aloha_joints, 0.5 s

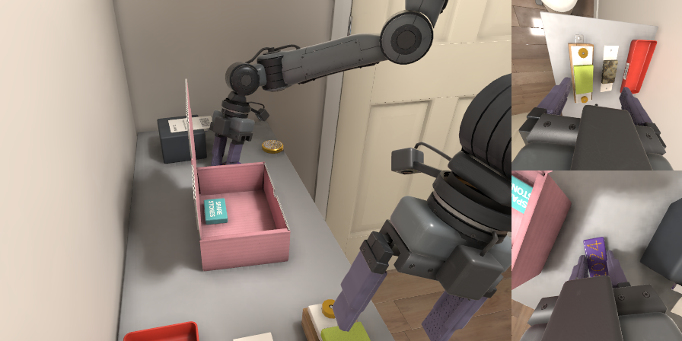R joints 8 -2 31 71 -33 -65 -36, 485 -332 19, 28 21 -94, 60 -80 0, 37. L joints -17 0 -1 121 9 -83 74, 398 259 175, 34 1 -94, 93 -13 34, 94. Torso joints 689. Camera 581 469 497, -18 -83 -52, -98 21 0
[-0.302, 0.002, -0.010, 2.108, 0.163, -1.457, 1.283, 1.00, 0.139, -0.027, 0.536, 1.239, -0.582, -1.143, -0.620, 0.39, 0.689]

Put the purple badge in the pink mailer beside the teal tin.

[-0.302, 0.002, -0.009, 2.108, 0.163, -1.457, 1.283, 1.00, 0.132, -0.046, 0.545, 1.298, -0.603, -1.187, -0.602, 0.28, 0.688]
